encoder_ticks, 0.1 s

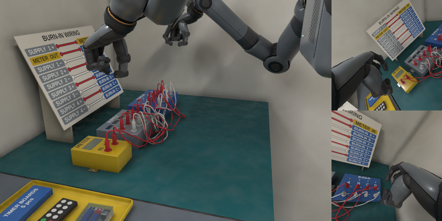R joints 11 36 7 122 25 -97 41, 544 -378 257, 7 13 -99, 90 -43 1, 12, tips 17 27 107, 26 66 109, 6 44 75, -13 40 67. L joints 111 81 -122 127 58 -32 73, 565 152 258, -1 -10 -99, -96 28 -2, 11, tips 17 -27 108, 26 -66 109, 6 -43 74, -13 -40 66. Torso joints 703. Base. Camera 252 762 424, 26 -90 -35, -96 -28 0
2178,2463,2127,3440,2335,949,2512,12,17,27,107,26,66,109,6,44,75,-13,40,67,3312,2971,656,3497,2712,1680,2875,11,17,-27,108,26,-66,109,6,-43,74,-13,-40,66,703,0,0,2048

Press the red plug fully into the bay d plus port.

done
